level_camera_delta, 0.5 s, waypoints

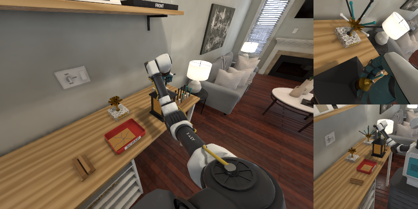R 50 366 666, -1 100 0, 28 0 96, 22, tips 14 28 124, 24 65 125, 5 65 125, -10 42 57, -22 41 52. Base. Head -37 38. Camera 625, 0 62 78, 100 0 0

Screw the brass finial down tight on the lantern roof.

R500500500499600499486t503518495i499491498m501492497r500501499l500500500 B500500500
